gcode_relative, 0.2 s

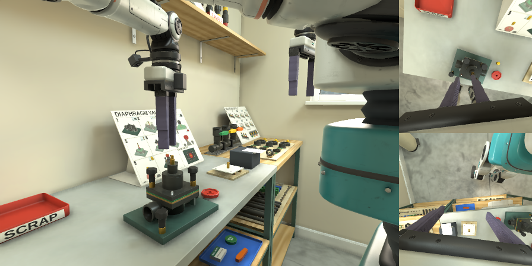R 322 -280 1149, 0 0 -100, 0 100 0, 128. L 438 188 1021, 0 0 -100, 56 -83 0, 34. Base. Camera 11 480 1113, 73 -67 -13, -68 -73 0

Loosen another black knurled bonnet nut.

T2 G91 G1 X28.8 Y-28.5 Z3.8 A0.1 B-0.2 C-19.6 S34.2
